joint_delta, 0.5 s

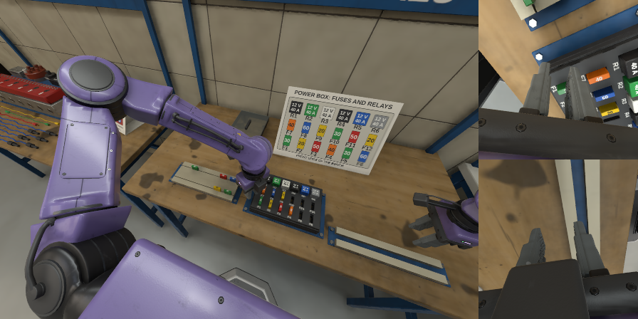R joints 159 56 5 112 -45 -73 132, 443 -388 115, 0 0 -100, -100 -4 0, 38. L joints 124 31 51 121 -53 -70 -28, 401 100 90, 1 -1 -100, 85 -53 1, 22. Torso joints 732. Base. Head 22 51. Camera 121 29 623, 58 24 -78, 38 -92 0

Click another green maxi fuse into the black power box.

R498500500499498501500500 L570616351553444547729500 T501 B500500500
